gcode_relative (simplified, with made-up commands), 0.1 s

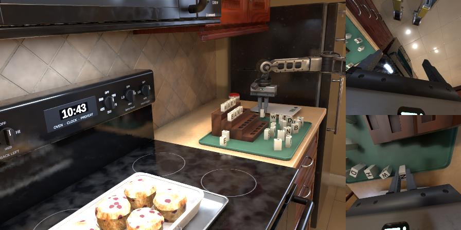R 271 -604 54, 0 0 -100, 70 -72 0, 15. L 280 -12 276, 0 0 -100, 0 100 0, 110. Camera 1006 612 470, -22 -93 -29, -97 25 -6

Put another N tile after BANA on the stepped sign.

T1 G91 G1 X8.1 Y8.7 Z14.5 A0.0 B0.0 C0.0 S0.0
